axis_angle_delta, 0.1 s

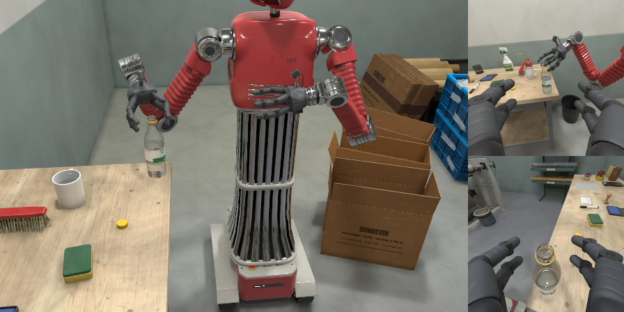R 379 -443 200, 84 29 -46, 32 -95 -1, 82, tips 18 -49 146, 18 49 147, -18 49 147, -18 -49 147. L 395 -113 255, -8 -98 -16, -99 10 -10, 101, tips 18 59 146, 18 -59 147, -18 -59 147, -18 59 147. Camera 1549 -323 790, -84 10 -53, 11 99 1

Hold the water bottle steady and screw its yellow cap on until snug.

right position: 2.1 -0.4 4.2; rotation: -0.24 0.97 -0.11 4.3; gripper: 8.2; thumb: 0.0 -0.1 0.0; index: 0.0 0.0 0.0; middle: 0.0 0.0 0.0; ring: 0.0 0.0 0.0
left position: -0.6 -3.7 -1.4; rotation: 0.47 0.43 0.77 2.3; gripper: 10.2; thumb: 0.0 0.0 0.0; index: 0.0 0.0 0.0; middle: 0.0 0.0 0.0; ring: 0.0 0.0 0.0
